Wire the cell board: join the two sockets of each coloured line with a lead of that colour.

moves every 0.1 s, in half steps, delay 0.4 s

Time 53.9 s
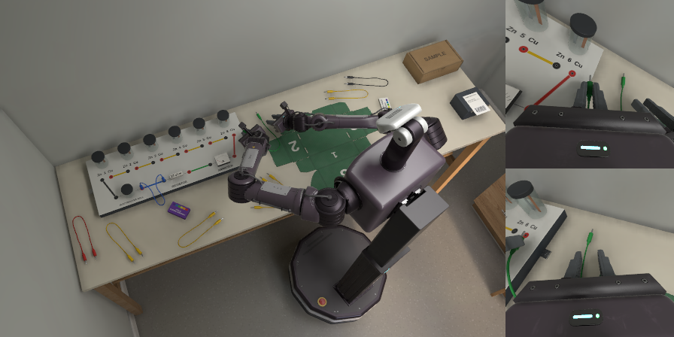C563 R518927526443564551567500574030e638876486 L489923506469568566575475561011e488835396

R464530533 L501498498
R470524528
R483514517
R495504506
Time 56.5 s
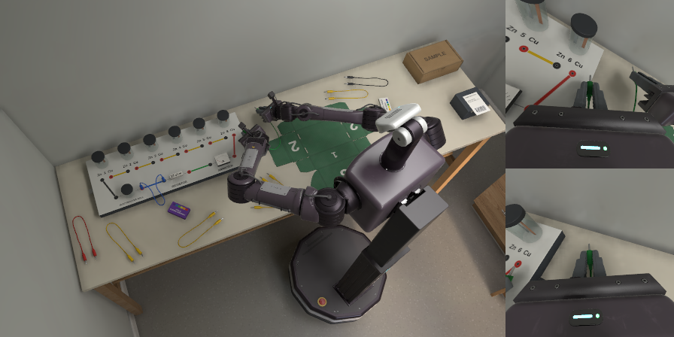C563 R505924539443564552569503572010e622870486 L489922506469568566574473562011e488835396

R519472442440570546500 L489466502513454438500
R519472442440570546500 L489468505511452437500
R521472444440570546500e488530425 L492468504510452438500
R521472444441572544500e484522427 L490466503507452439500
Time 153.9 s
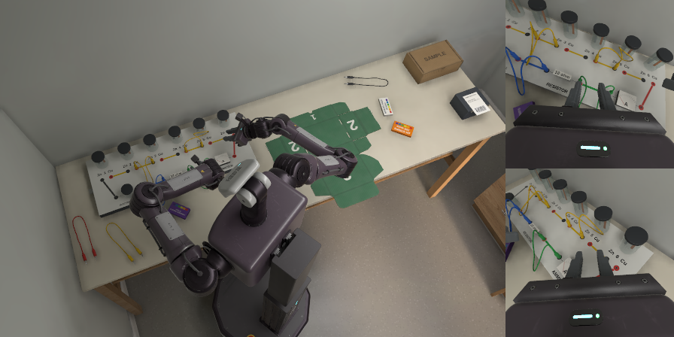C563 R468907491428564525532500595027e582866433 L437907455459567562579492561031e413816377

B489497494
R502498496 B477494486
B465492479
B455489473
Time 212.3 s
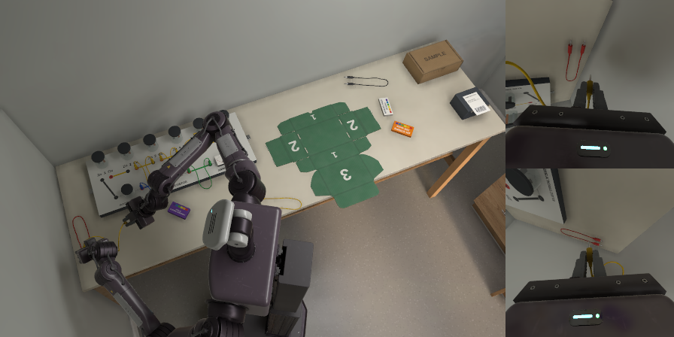C563 R374899389433574494539528412011e464837456 L336900362439575526432469433011e426877281

R502496489484536499500 L494492489517478491500
R503498495494514499500 L499496494
hold
hold
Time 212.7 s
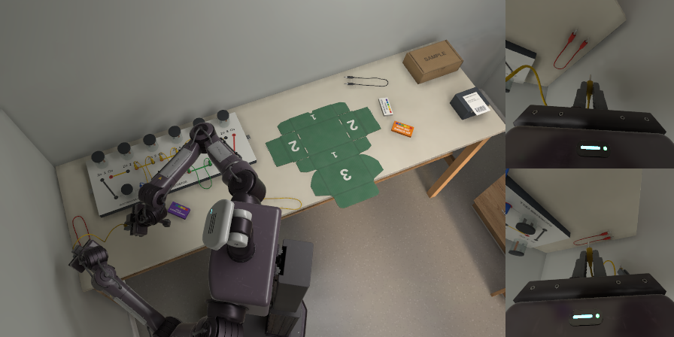C563 R375897385435576507496505400011e455842449 L333897357441577527453495412011e429880285

hold
hold
L502498498 B500500498
B503500490
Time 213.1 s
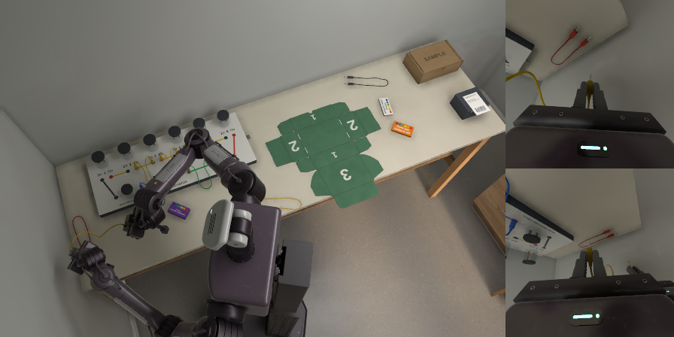C563 R376896384437577510484500401011e450844445 L332896357442577526459500409011e430880287

B507499477
B511498463
B514497450
B517497440
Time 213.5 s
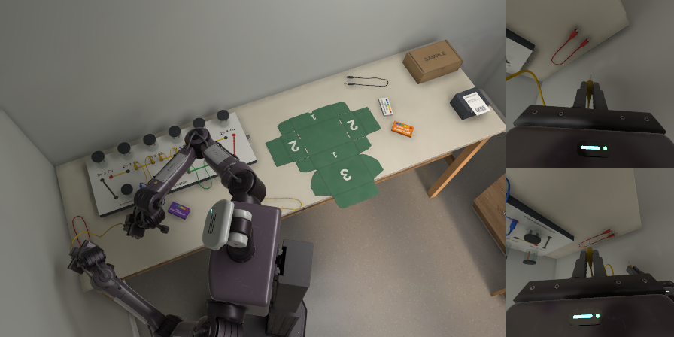C563 R376896386437577511483500401011e451844446 L332896359442577527458500409011e429880288

B519497434
B520497431
B520496431
B519496433
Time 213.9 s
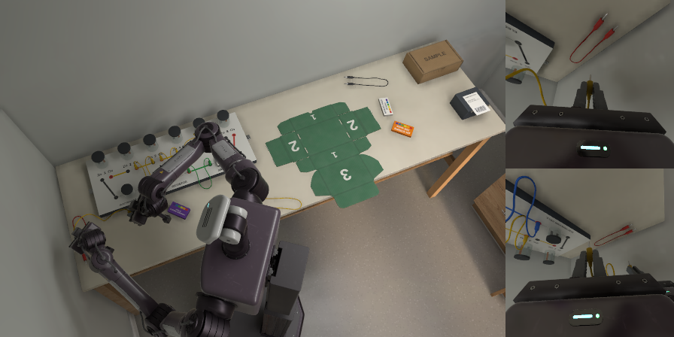C563 R379896406439577520469500405011e463844454 L332897386447577535445500417011e418880301

R503498496 B517497438
B514497447
B512498458
L501496494 B508499472
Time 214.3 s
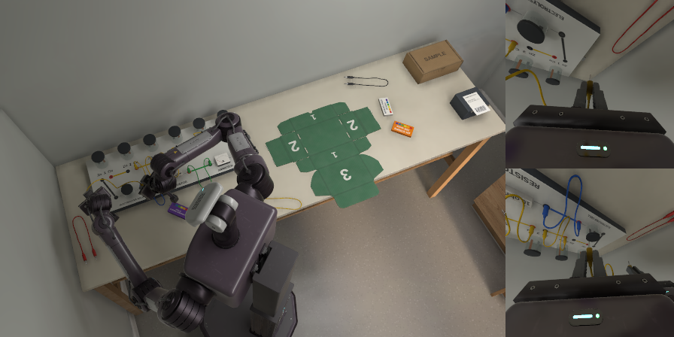C563 R390896434445577532450500414011e482844463 L339896424455577546428500430011e405880323

B504500485
hold
hold
hold
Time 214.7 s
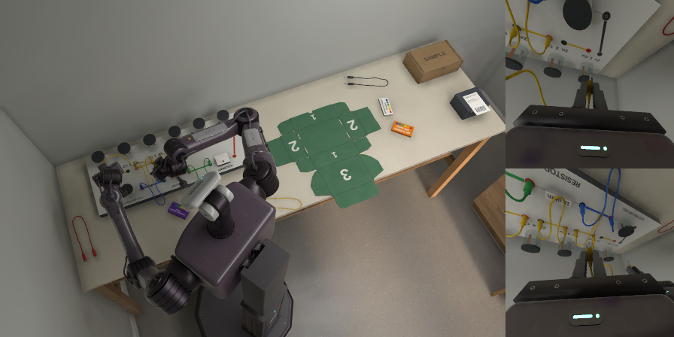C563 R400897450449577539438500421011e495844467 L349896447462577551420500441011e400880338

hold
hold
hold
hold
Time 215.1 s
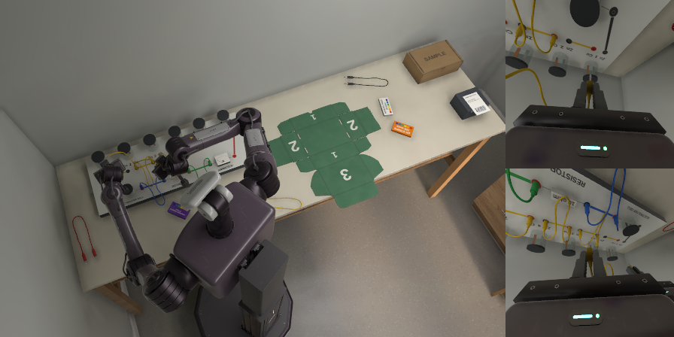C563 R400896450450577540438500422011e495844467 L349896447462577552419500441011e400880338

hold
R493504503 L493504503
R482512512 L483514514
R468522524 L470534530
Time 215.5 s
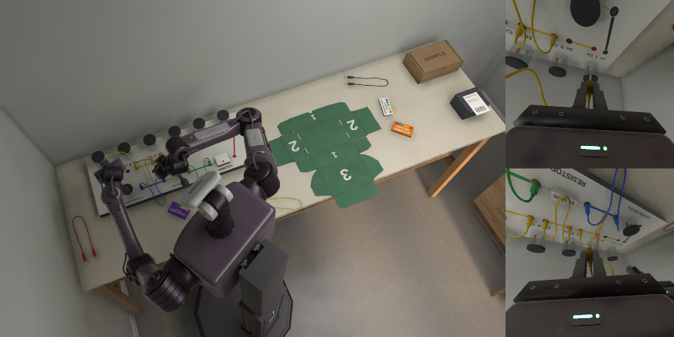C563 R400897450450577540438500422011e495844467 L349896448462577552419500441011e400880339

R460528530 L462552539
R472520523 L471562528503498500500
R488506507 L486564511
R497498497 L497562497501500502500
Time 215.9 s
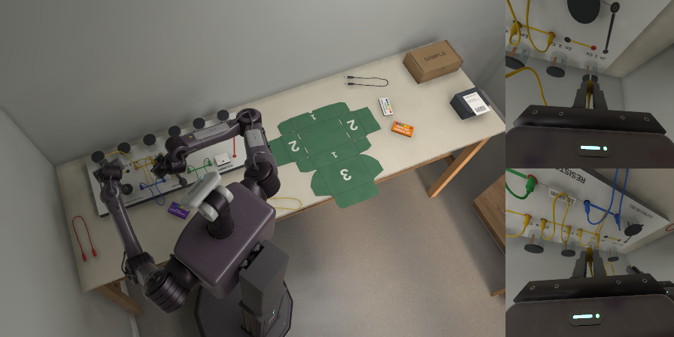C563 R397899452450577540438500422011e495845466 L346899451462577552419500441011e399879340

L501558494
R502498496 L501544494
R500500497500502500500 L500524497
L500510497
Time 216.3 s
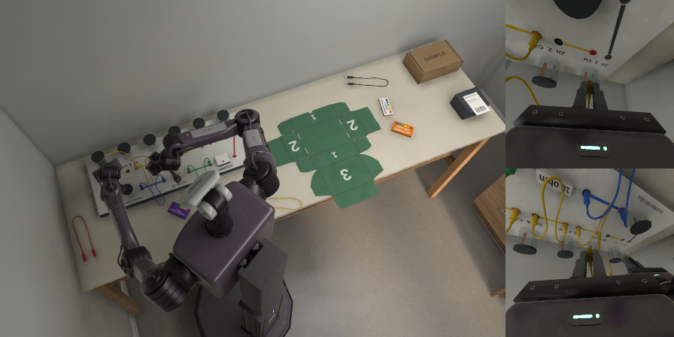C563 R392903457450577540438500422011e494846466 L341915456462577552420500440011e396875343

hold
L502498496
hold
hold
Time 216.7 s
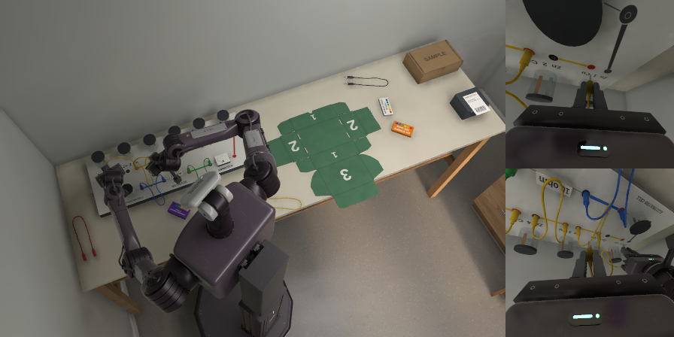C563 R392903457450577540437500422011e494846466 L341922456462576552420500441011e397875344

hold
L502500496
L502504493
L502510493
L502514493
L502514496
L500514497
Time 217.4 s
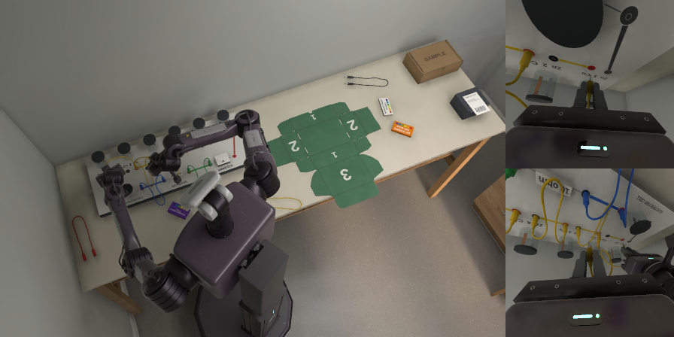C563 R392903457450577540437500422011e494846466 L341923456462576552420500441011e397876343

L500510497
L502506496
hold
hold
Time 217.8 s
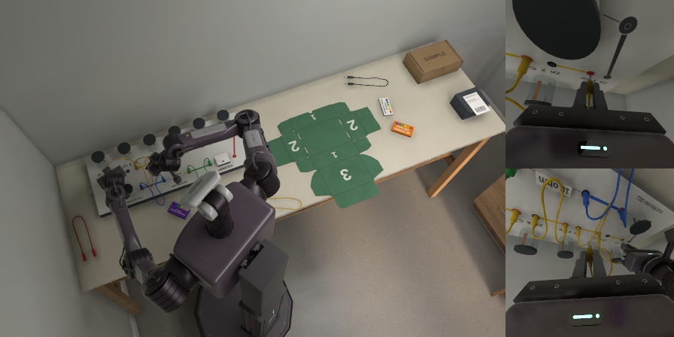C563 R392903457450577540437500422011e494846466 L341926455462576552420500441011e397876343

L502508496
L500516497
L500528497
L500538497
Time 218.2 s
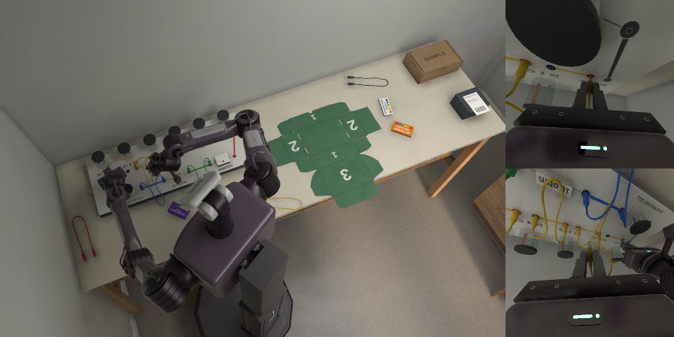C563 R392903457450577540437500422011e494846466 L341927455461576552420500441011e397876343

L502536496
R498500501 L502540496
L502536496
L502530496
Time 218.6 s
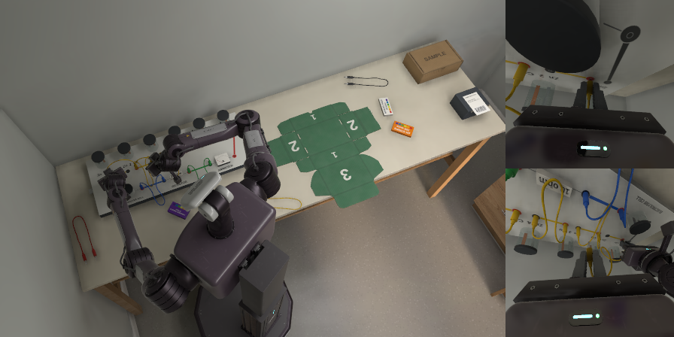C563 R392902457450577541437500422011e494846466 L341929456461575553420500440011e398875344

L502522496
L502514496
L502504496
L502496496
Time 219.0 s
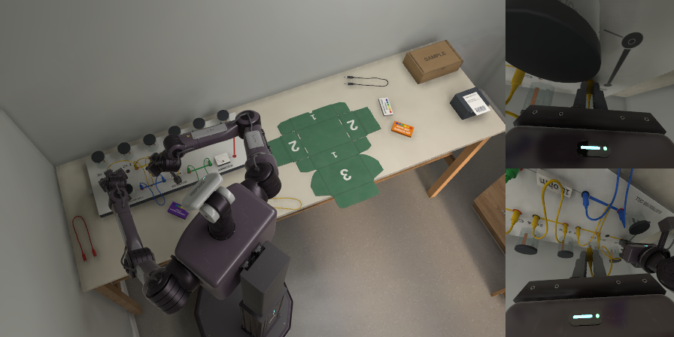C563 R392902456450577541437500422011e494846466 L341930456460574554420500440011e398875344

L502494496
hold
hold
hold
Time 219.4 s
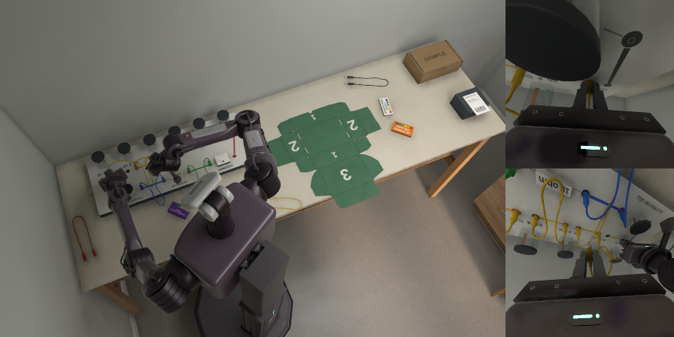C563 R392903457450577540437500422011e494846466 L341930456461576553420500441011e398876344

L503496497
L503498497500500500510
L502498496500500500509
L502498496
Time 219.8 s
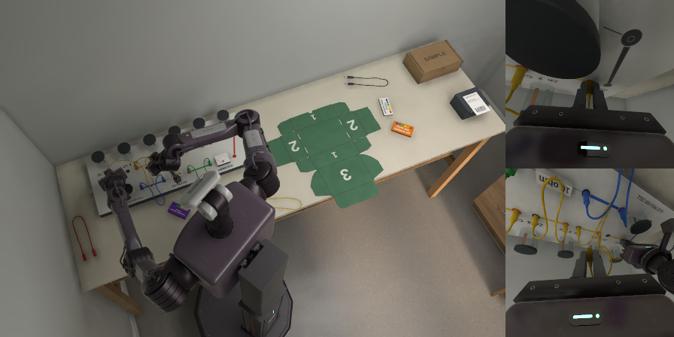C563 R392902457450577540437500422011e494846466 L341930456462576552420500441011e398876344

hold
hold
hold
L502496496
L505486493
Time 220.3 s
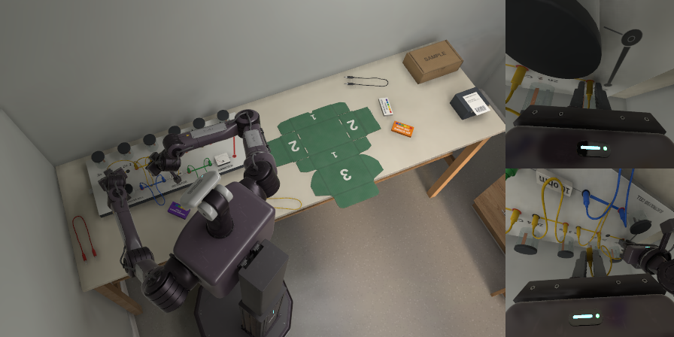C563 R392902457450577540437500422011e494846466 L341930456462576552420500441020e398876344

L507472487
R499498496 L514444476
R493498498 L519420466
R467498501 L511422453
R438496506 L495436440
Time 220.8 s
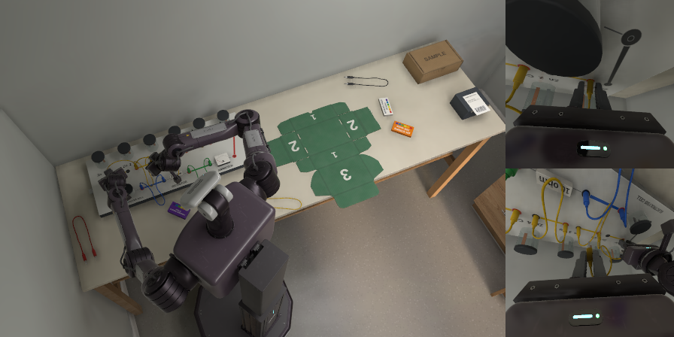C563 R392903457450577540437500422011e494846466 L342928455462576552420500441020e398877342

R408498510e425494481 L476452422e501516460
R390500514e412490474 L460462409e506518459
R393506514e415492468 L459470415e509516470
R411516510 L472478433
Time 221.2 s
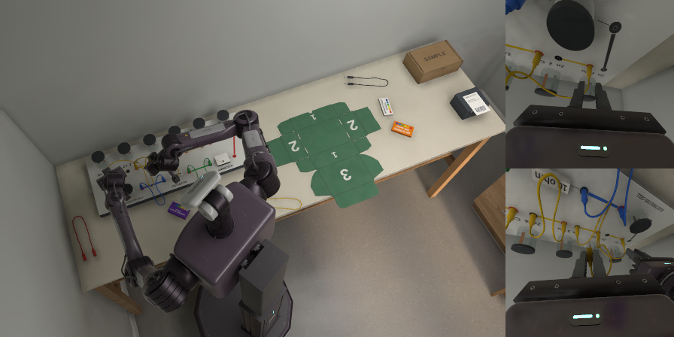C563 R387903458450577540437500422011e488847464 L344913447461576552420500441020e399882333

R447534507 L487486462
R480554504 L498494488
R497562503
R503560500
